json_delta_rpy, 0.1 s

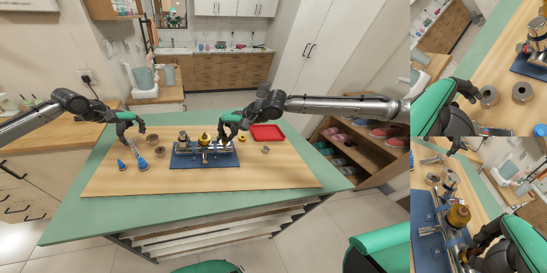R 501 -179 978, 8 5 -100, 82 56 10, 8, tips 15 34 125, 24 56 126, 6 57 126, -10 40 66, -21 39 59. L 571 171 973, 1 0 -100, -81 59 0, 63, tips 15 -7 124, 23 -86 125, 7 -86 125, -10 -41 64, -21 -39 58. Base. Head -11 36. Camera 127 -17 1333, 73 -16 -67, -19 -98 2

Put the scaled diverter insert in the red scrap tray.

{"right": {"grip": 0.00, "thumb": {"thumb_x": 0.4, "thumb_y": 2.3, "thumb_z": -0.8}, "index": {"index_x": 0.0, "index_y": -1.7, "index_z": -0.3}, "middle": {"middle_x": 0.0, "middle_y": -1.0, "middle_z": -0.5}, "ring": {"ring_x": 0.0, "ring_y": 0.0, "ring_z": -1.0}, "little": {"little_x": 0.5, "little_y": 0.0, "little_z": -1.0}}, "left": {"position": {"x": -15.8, "y": 13.8, "z": -2.7}}}
